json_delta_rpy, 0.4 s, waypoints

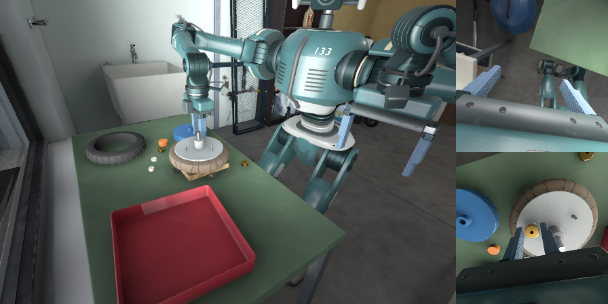R 422 -136 89, -1 0 -100, 12 99 0, 30. L 328 320 195, -2 1 -100, -1 -100 -1, 110. Base. Camera 781 415 412, -57 -64 -52, -76 65 3

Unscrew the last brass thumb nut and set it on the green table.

{"right": {"position": {"x": 0.0, "y": -0.2, "z": 0.1}, "rotation": {"roll": -0.2, "pitch": -0.3, "yaw": -52.1}}, "left": {"position": {"x": 0.0, "y": 0.2, "z": -0.2}}, "base": {"forward": -0.2, "left": -0.1, "turn_left": 0.0}}
